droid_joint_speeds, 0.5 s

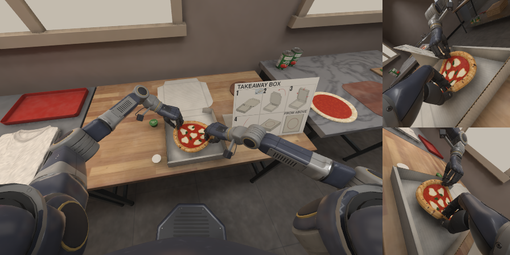R joints 65 61 -109 107 56 -31 0, 452 -86 73, 15 18 -97, 63 74 24, 5, tips 15 35 124, 21 55 126, 4 56 126, -13 56 121, -28 49 109. L joints 29 63 -77 52 112 -78 -89, 530 76 73, -5 -23 -97, 19 95 -24, 3, tips 15 -36 125, 22 -54 127, 4 -54 127, -12 -47 121, -28 -48 109. Torso joints 598. Base. Head 0 54. Camera 108 0 649, 59 0 -81, 0 -100 0

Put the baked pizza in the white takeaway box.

[0.02, -0.09, -0.12, -0.10, -0.07, 0.06, -0.05, 1.00, 0.000, 0.000, 0.000, 0.000, 0.000, 0.000, 0.000, 0.000, 0.000, 0.000, 0.000, 0.000, 0.000, 0.000, 0.000, -0.02, -0.08, -0.04, -0.07, -0.06, 0.06, -0.09, 1.00, 0.000, 0.000, 0.000, 0.000, 0.000, 0.000, 0.000, 0.000, 0.000, 0.000, 0.000, 0.000, 0.000, 0.000, 0.000, 0.000, 0.000, 0.000, 0.000, 0.00, 0.00]
